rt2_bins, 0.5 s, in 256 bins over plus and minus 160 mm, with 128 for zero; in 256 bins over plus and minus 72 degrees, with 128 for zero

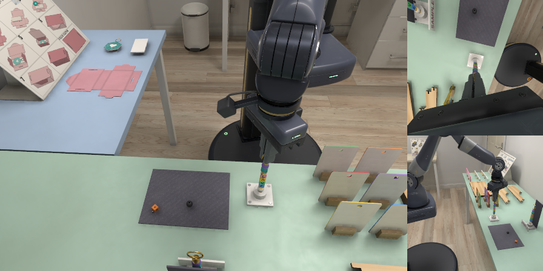R 504 -253 150, 0 1 -100, -97 -25 0, 2. Camera 819 -419 566, -69 9 -72, 18 98 -4

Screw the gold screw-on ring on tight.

0 128 128 128 128 129 23 244
